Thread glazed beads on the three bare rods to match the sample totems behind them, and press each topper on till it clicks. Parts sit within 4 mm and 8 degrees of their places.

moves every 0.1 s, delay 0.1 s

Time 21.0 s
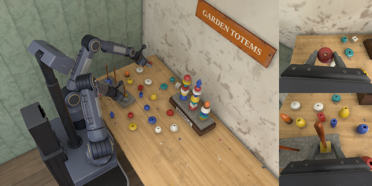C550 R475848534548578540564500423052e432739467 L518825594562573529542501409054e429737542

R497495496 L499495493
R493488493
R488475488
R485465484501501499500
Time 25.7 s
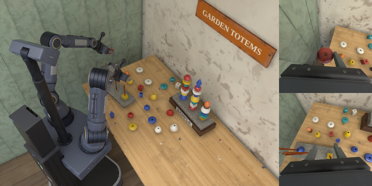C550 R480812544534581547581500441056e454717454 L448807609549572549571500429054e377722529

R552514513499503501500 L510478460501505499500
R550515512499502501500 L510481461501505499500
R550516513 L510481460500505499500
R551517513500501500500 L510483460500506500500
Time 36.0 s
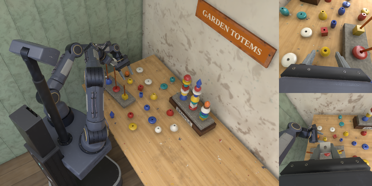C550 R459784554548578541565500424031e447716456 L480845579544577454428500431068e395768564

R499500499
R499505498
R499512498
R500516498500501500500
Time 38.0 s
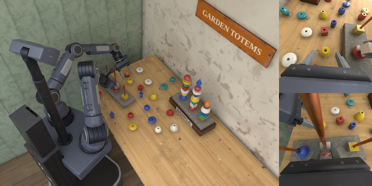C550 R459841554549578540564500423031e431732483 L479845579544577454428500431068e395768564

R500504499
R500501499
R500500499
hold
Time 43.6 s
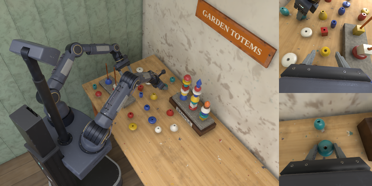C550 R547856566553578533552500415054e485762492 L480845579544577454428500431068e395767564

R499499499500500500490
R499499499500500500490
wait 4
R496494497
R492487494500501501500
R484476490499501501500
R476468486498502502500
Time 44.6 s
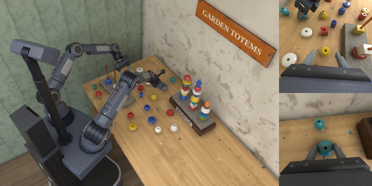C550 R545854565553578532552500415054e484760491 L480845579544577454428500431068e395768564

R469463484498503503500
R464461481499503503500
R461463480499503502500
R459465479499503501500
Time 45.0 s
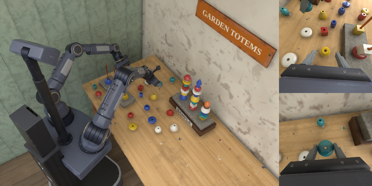C550 R534840559551581529549500413054e477745485 L480845579544577454428500431068e395768564

R457466479499504501500
R458469479499504501500e479473477
R457470479500504500500
R456471479500504499500
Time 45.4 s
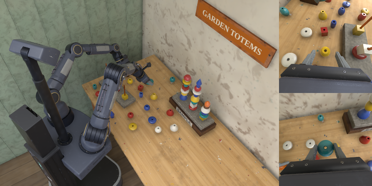C550 R517826551552582526545500411054e467731476 L479845579544577454428500431068e395768564

R455473478500504499500
R453475478501505498500
R453479478501505498500
R453482480501505497500
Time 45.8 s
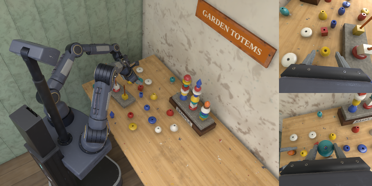C550 R498815542554580524540500408054e456721465 L479845579544577454428500431068e395768564

R456487482500504497500
R461493485500503498500
R473498490
R483500494501501499500
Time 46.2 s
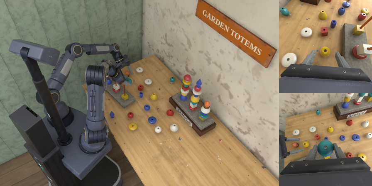C550 R480810535558578521535500406054e447718459 L479845579544577454428500431068e395768564

R492500497
hold
hold
hold
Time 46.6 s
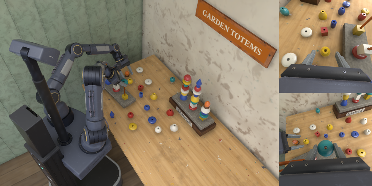C550 R476810534559578522534500406054e445717458 L479845579544577454428500431068e395768564

R499506500 L502505497501500501500
R499512500 L504512495
R500515499 L505516493
R500515499 L505516493
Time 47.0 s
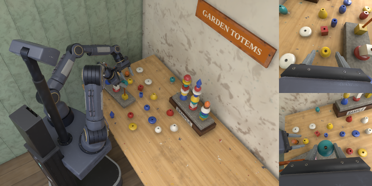C550 R476814534559578521534500406054e444718460 L481848578543578455428500431068e396769564

R500519499 L506515493
R500525499 L505515493500500500460
R500529499 L504510495500500500460
R499531499 L502505497500500500460
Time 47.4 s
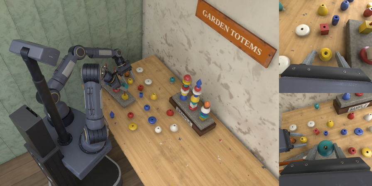C550 R476823534559578521534500406054e442720466 L483855576543578455428500431068e398773564

R499532499e494514523 L501502498
R500533498e494515524 L500501498500500500460
R500526498e493513520 L499499499500500500460
R499518499500500500522e494510514 L499499499500500500490
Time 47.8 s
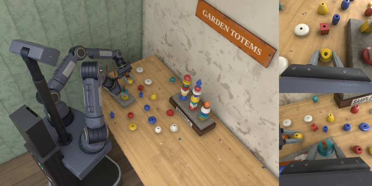C550 R476836534559578521534500406054e438726475 L483856575543578454428500431042e399774564

R499510499e497506508 L500499499500500499490
R500505499e499504505 L500499499500500499490
R500501499e500501502
Re500501501
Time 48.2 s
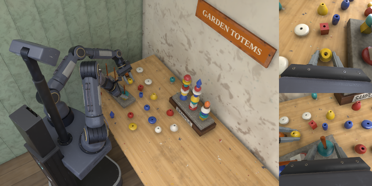C550 R476841534560577521534500406067e436729479 L483856575544577454428500431042e399774564

hold
hold
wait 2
R496493498500499500500 L500492497501500501500
R491486496 L499483496
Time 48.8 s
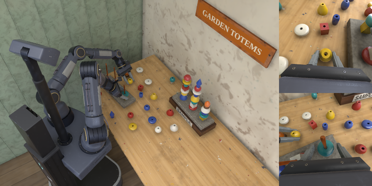C550 R475841534559578521534500406076e436729479 L483856575544577454428500431042e399774564

R485478491 L498468493501498501500
R482475486500501501500 L495457493500495500500
R484477481500502501500 L492448492500490500500
R490484477500503501492 L488446493500486500500
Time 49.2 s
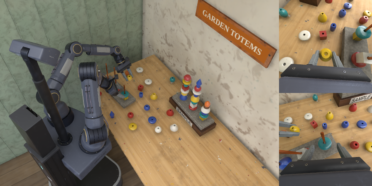C550 R469832530559578522534500406076e436724472 L482842573545578457431500427042e395764562

R500493474499505500500 L484447494500484500500
R508499472499508500500 L480448497499483500500
R520505472500510500500 L475451499499482500500e467456474
R530510473500512500500 L471453501500482500500
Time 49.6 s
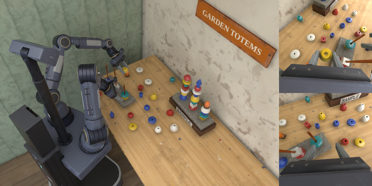C550 R470829520560578516526500403068e437720465 L475820572554578469451500413042e383744555

R542515475500514499500 L467453502500482500500
R549517481500513499500 L464456502500482500500
R555518489500512499500 L460459502500482500500
R554517497501511499500 L460464500500483501500
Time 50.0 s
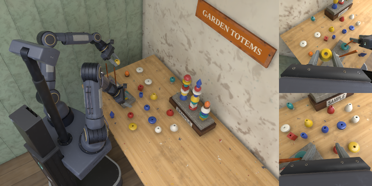C550 R488836511563578504508500400068e441722469 L461802573561578485476500403042e367728542

R548517503500508499500 L463474498500484501500
R540515507500504500500 L468484495500487500500
R527512507 L477493495500491500500
R515508505 L486498496500495500500
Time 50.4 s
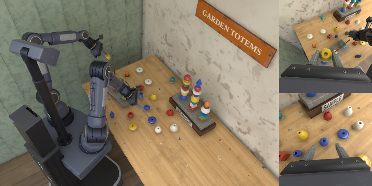C550 R507843513563578498498499400068e449729479 L446792572563578498497500400042e353720527

R506504503 L493500497
R502501501 L497500498500499500500
hold
L500499499
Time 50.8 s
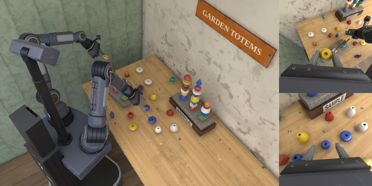C550 R510845514563578498498500400068e451731482 L443793571563578500500500400042e351719524

R500501499 L500500499
R502506499 L500505499
R505512499 L501511499
R507515500500499500500 L501515499
R508516500 L500517499
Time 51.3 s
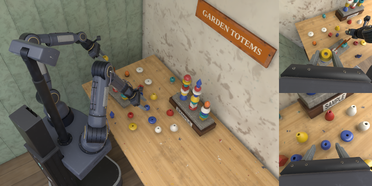C550 R510847514563578499498500400068e451733484 L444795571563578500500500400042e351719525

R507516499 L499516499
R506515499501500500460 L500516498
R505510498500500500460 L500519499
R503506499500500500460 L500526499
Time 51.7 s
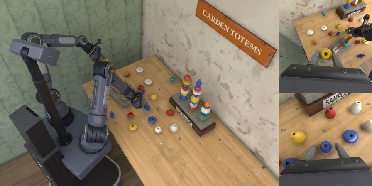C550 R514854514563578499499500400068e451739490 L444802572563578500500500400042e353720527

R501502499500500500460 L500534499
R500500499500500500460 L500541499
R500500499500500500490 L499545499
R500500500501500500490 L499546499
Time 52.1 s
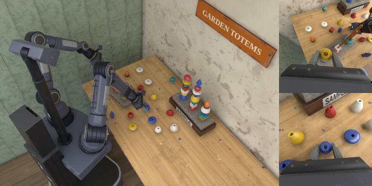C550 R514856514563578499499500400042e451740491 L444816572563578500500500400042e356724534

R500500500501500500490 L499542499
L500536498
L500526498
L500517499500500500522
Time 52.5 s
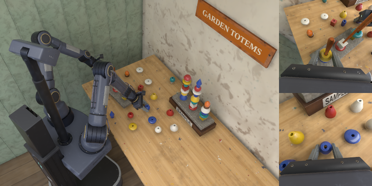C550 R514856514563578499499500400042e451740491 L444834572563578500500500400042e358732546

L500510499
L499505499
L500501499
hold
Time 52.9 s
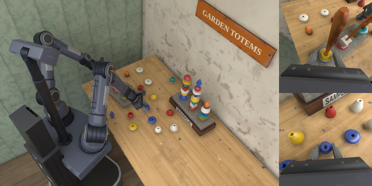C550 R514856514563578499499500400042e451740491 L444839572563578500500500400059e359735550

hold
hold
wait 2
R498494500 L493496498
R495485501500500500500e506488487 L485492498
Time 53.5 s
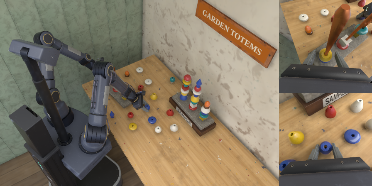C550 R514856514563578499499500400042e451740491 L444839572563578500500500400064e359736550

R491471503 L474486500500499499500
R487461504500499500500 L468481504
R481454508500497500500 L470480509500500500500
R478452510500495500500 L479482514500501500516
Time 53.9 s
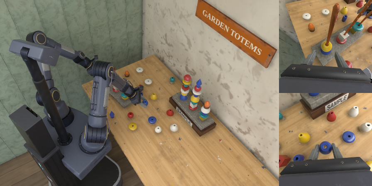C550 R510843516563578500500500400042e453732483 L433833573563577500501500400064e351732545

R475452513500494500500 L491486518500502500500e501496495
R473455514500495500500 L501490521
R470456515500495500500 L514492526500502500500
R467458516500495500500 L524495530
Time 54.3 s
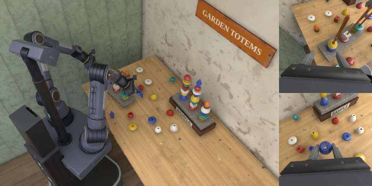C550 R499824522563578505508500400042e451722468 L430828581563578499499500400079e349730542

R466461517500495499500 L535498530501501499500
R465466518500495499500 L542501528
R465474518500496500500 L549503527500500499500
R470483515500497500500 L552504524500499498500
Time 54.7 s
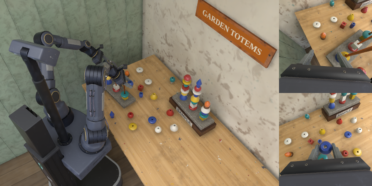C550 R485809530563577510515500401042e447718460 L445828594564577498497500400080e359736550

R477492510500498500500 L554506521501497498500
R485498504 L554508518501497498500
R492500500 L556509515501496497500
L556512514500496497500
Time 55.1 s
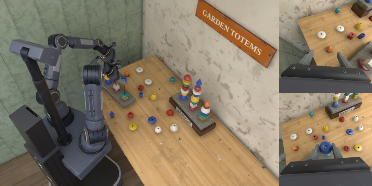C550 R476806533562577511517500402042e444718461 L467831603566576500500500400080e375746558

R500500499 L555515511500495497500
L552519509501495497500
L544522507501495496500
L534523505501495497500
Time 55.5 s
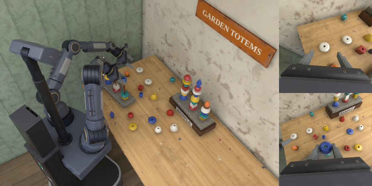C550 R476806534562578511517500401042e443718461 L489838607568573504506500400080e392759561

L522520503
L511512502501498498500
L504506501
hold
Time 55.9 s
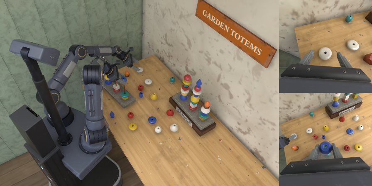C550 R476806534562578511517500401042e443718461 L498846609570571507510500400080e401769561

hold
hold
R500505499 L502505499
R500512499 L505511499
R500517499 L506514498
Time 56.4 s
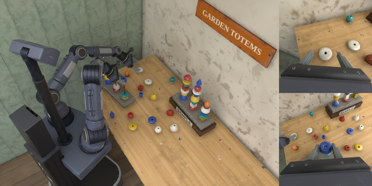C550 R476808534562578511517500402042e443718461 L498848609570571507510500400080e401770562

R500517499500499501500 L506511499
R500517498 L506512499
R500515499500500500500 L506512500500500500460
R499519499 L504510499500500500460
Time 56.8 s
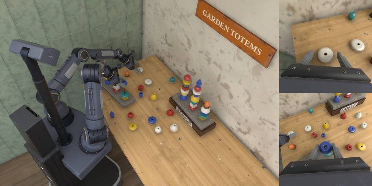C550 R476815534562578511518500402042e442720465 L501853609570571507510500400080e404775562

R499523499 L502505499500500500460
R500520498 L501501499
R500516499
R499520499 L500499499500500500460
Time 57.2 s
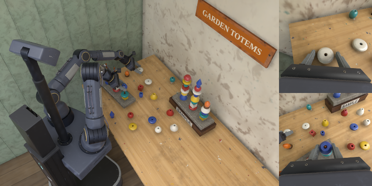C550 R476823534562578511518500402042e440723470 L502856609570571507510500400063e405778562

R500527499 L499499499500500500460
R500525499 L499499499500500500490
R500519499500500500522 L499499499500500500490
R499511498 L500499499500500500490
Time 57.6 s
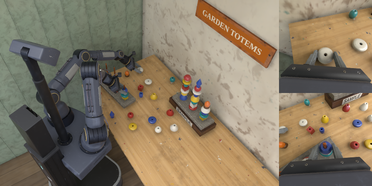C550 R476833534562578511518500402042e438727477 L502856609570571507510500400054e405778562

R500505498
R500501499
hold
hold
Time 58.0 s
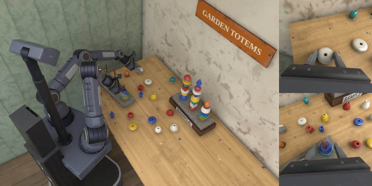C550 R476836534562578511517500402064e437728479 L502856609570571507510500400054e405779562

hold
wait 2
R501493499 L497493497
R504485499 L494485495
R511477501501500499500 L489471493
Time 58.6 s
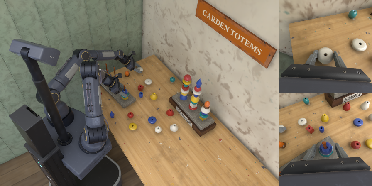C550 R476834534562578511518500402064e437728478 L501854609570571507510500400054e405778562

R519474503 L483461490500501500500
R529475506 L477455487500502500500e478456493
R539477510500499500504 L472453485500503500500
R546482515500497500500 L469455483500503501500
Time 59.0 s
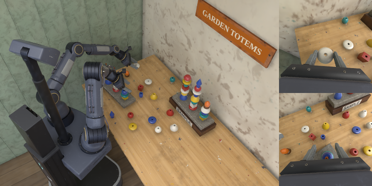C550 R485824536563577511518500402064e442724473 L494839605571571506509500400054e397763561

R550487518500495500500e531505503 L466456482500503501500
R551493520500493500500e532509506 L465459480500503501500
R551496522501492500500e531511508 L464460479
R551500523501490499500e530514510 L463461477
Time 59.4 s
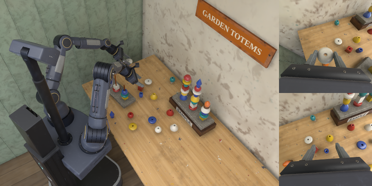C550 R507820544561578515525500403068e455726474 L480821597570571504505501400054e384745555

R550502524501489499500e531517510 L464463475499502500500
R549506525501487498500e533520511 L464466473
R548508527501486498500 L462467472
R548512528501486498500 L460468469500501499500
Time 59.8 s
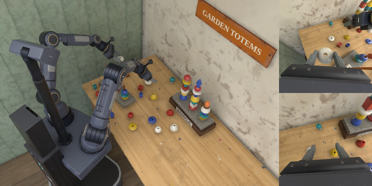C550 R527821555559576526540500409068e467732477 L465806587570571502503500400054e369731545

R546514529502486498500 L461473468500502499500
R543518529503485498500 L464481471
R539521528503485497500 L468488475500502500500
R535524526503487497500 L476495482
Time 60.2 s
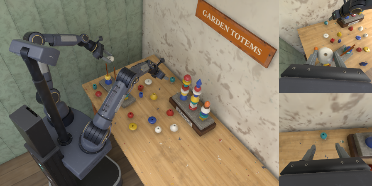C550 R547828566555574538558500418068e483745481 L449797575571570502502500400054e354722531

R530526525503489497500 L484499489500502501500
R523527522502491498500 L493500495
R517528519502493499500
R510524513
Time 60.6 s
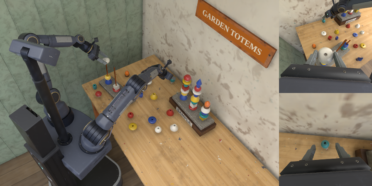C550 R559839576551572548569499428068e494762484 L444796571571571500500500400054e349720526

R504516507
R499507503 L499499499
hold
hold
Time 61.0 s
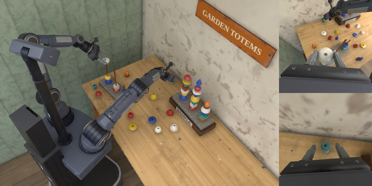C550 R561845579550571550570500429068e497771486 L444796571571571500500500400054e349720525

hold
hold
hold
R499499500
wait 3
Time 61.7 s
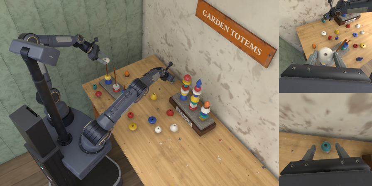C550 R561845579550571550570500429068e497771487 L444796572571571500500500400054e349720525

R501505501 L500506499
R502511502 L500512499
R504516503 L500516499
R504515504 L499516499
R504516503 L499520499
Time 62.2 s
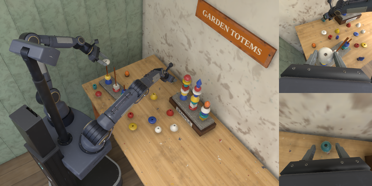C550 R562849581550571550570500429068e497776488 L444801572571571500500500400054e349721527

R503514503500500499460 L499526499
R503510502500500499460 L499536499
R501505501500500500460 L499541499
R500502499 L499541499
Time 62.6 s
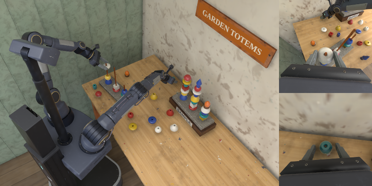C550 R563855582550571550570500429068e498783490 L444812572571571500500500400054e351724534

L499536499
R499499499500500500460 L499527499
R499499499500500500460 L500519499500499500522
R499499499500500500490 L500511499
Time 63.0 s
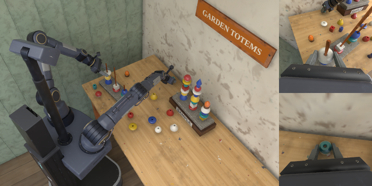C550 R564856582550571549570500429042e498784490 L444827572571571500500500400054e352731544

R500499499500500500490 L500505498500500500500
R500499499500500500490 L500501498
hold
hold
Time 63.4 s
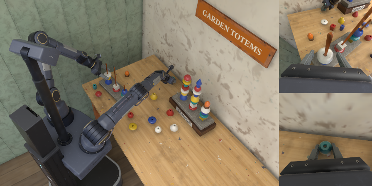C550 R564856583550571549570500429042e498785490 L444830571571571500500500400076e352733547

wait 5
R499499498
hold
hold
hold
R496493498 L494496499
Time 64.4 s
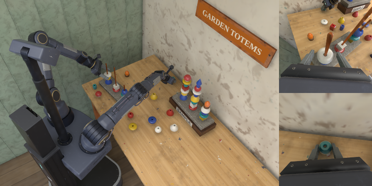C550 R564856582550571549570500429042e498784490 L444830571571571500500500400076e352733547

R492485498500499500500 L486491499500499500500
R483472498499499501500 L474484499500497500500
R474463497498499502500 L463480500500495500500
R466458494498500502500 L454481503500492501500
